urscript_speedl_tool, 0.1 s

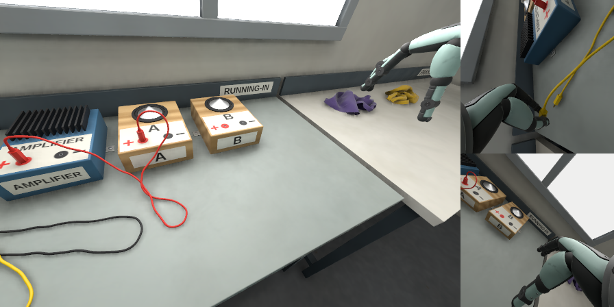R 271 100 259, 0 100 0, -28 0 96, 81, tips 13 -10 103, 18 89 104, 3 90 105. L -633 280 182, -45 88 18, -37 0 -93, 3, tips 13 -28 105, 13 -50 106, 6 -37 57. Base. Head -17 25. Camera 360, 7 69 72, 100 -10 0

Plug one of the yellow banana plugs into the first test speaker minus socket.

speedl(in_tool([0.000, 0.000, 0.000, 0.00, 0.00, 0.00]), a=5) # right
rq_move(0) # right
set_thumb([0.000, 0.000, 0.000]) # right
set_index([0.000, 0.000, 0.000]) # right
set_middle([0.000, 0.000, 0.000]) # right
speedl(in_tool([0.001, -0.047, -0.122, -0.04, 0.29, -0.08]), a=5) # left
rq_move(255) # left
set_thumb([0.000, -0.010, -0.010]) # left
set_index([0.011, 0.025, -0.009]) # left
set_middle([0.000, 0.000, -0.011]) # left
set_base([0.000, 0.000, 0.00])
set_head([0.00, 0.00])
